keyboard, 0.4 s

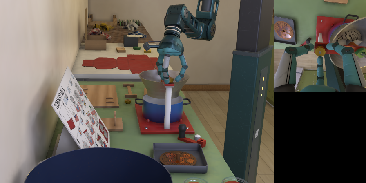R 128 379 1406, 0 100 -1, 35 1 93, 43, tips 0 -30 152, 26 15 153, -26 15 152. Base. Camera 1356, 1 30 96, 100 -2 0

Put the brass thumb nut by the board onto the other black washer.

> a2 r21 w3 q3 x1 middle 2 0 1
